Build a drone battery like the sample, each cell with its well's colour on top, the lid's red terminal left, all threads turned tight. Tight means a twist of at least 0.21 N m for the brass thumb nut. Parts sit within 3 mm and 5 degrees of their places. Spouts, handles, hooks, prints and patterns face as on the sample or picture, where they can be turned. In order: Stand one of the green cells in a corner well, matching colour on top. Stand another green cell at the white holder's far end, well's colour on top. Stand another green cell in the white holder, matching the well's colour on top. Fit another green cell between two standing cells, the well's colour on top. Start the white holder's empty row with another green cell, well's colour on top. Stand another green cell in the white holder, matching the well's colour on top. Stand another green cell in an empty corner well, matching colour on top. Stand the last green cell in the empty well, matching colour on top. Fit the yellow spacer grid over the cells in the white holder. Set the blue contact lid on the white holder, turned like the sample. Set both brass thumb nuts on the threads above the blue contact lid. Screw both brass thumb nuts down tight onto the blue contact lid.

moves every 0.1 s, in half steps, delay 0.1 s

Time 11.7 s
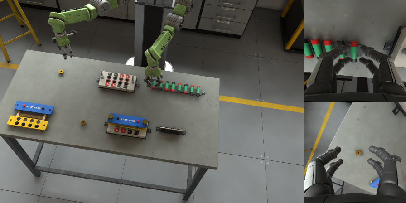C558 R389849554500600500549500413068t518458646i518542647m482542647r482458647e440805610 L524875522509600498401509514022t518519646i518481647m482481647r482520647e552817593

hold
L503498502
hold
hold
L502502501
L503506499
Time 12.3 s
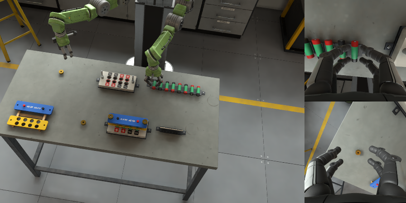C558 R389849554500600500549500413068t518458646i518542647m482542647r482458647e440805610 L524875522509600498401509514022t518519646i518481647m482481647r482520647e552817593

L505514498
L506518497
L505522498
L504520500
L503516502
